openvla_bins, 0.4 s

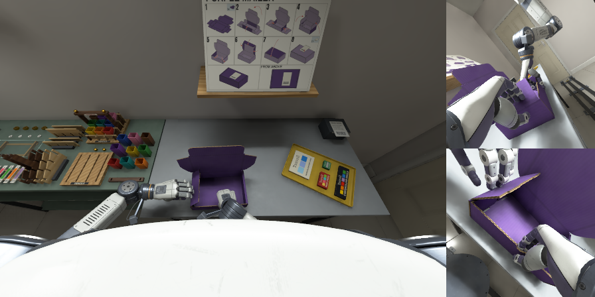R 0 265 687, 3 67 74, -21 -72 66, 0, tips 17 36 125, 22 49 124, 4 47 121, -12 44 120, -28 49 109. L -158 213 653, 61 38 70, -79 40 47, 30, tips 15 -23 124, 21 -67 125, 4 -70 125, -13 -72 121, -28 -73 109. Base. Head 0 57. Camera 1548, 0 -54 -84

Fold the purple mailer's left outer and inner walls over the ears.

128 128 128 128 128 128 1 128 128 128 128 128 128 128 128 128 128 128 128 128 128 128 138 128 136 125 111 141 90 128 128 128 128 127 128 128 127 128 128 128 128 128 128 128 128 128 128 128 128
